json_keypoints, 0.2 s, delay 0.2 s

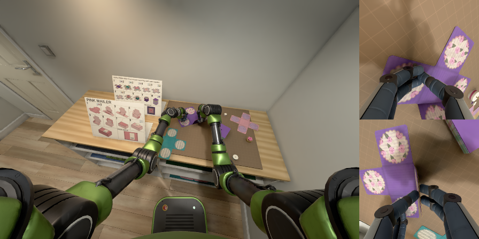R 677 -155 91, 16 6 -98, -92 -34 -17, 0, tips 0 -8 146, 12 7 148, -12 8 147. L 737 -44 24, 28 -32 -90, 59 -69 43, 0, tips 0 6 145, 12 -1 145, -12 -1 145. Base. Head 0 52. Camera 109 -1 807, 62 0 -79, 0 -100 0
{"right": {"points": [657.1, -162.2, 208.7, 686.0, -151.4, 92.3, 667.6, -158.3, 88.8], "thumb": [0.0, -8.0, 146.3], "index": [11.5, 7.5, 147.6], "middle": [-11.5, 7.9, 147.1]}, "left": {"points": [704.0, -5.1, 132.1, 743.0, -50.9, 27.8, 731.3, -37.2, 19.3], "thumb": [0.0, 5.5, 144.8], "index": [11.5, -0.6, 144.7], "middle": [-11.5, -0.9, 144.6]}, "base": [0.0, 0.0, 0.000], "head": [-0.002, 0.902]}

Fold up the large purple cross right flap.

{"right": {"points": [657.4, -162.3, 207.1, 686.2, -151.6, 90.7, 667.7, -158.5, 87.2], "thumb": [0.0, 3.9, 139.8], "index": [11.5, -1.6, 142.9], "middle": [-11.5, 1.5, 143.1]}, "left": {"points": [702.4, -5.7, 153.7, 754.2, -66.8, 58.6, 715.8, -21.8, 31.2], "thumb": [0.0, 31.4, 145.3], "index": [11.5, -32.1, 146.8], "middle": [-11.5, -32.8, 146.8]}, "base": [0.0, 0.0, 0.001]}
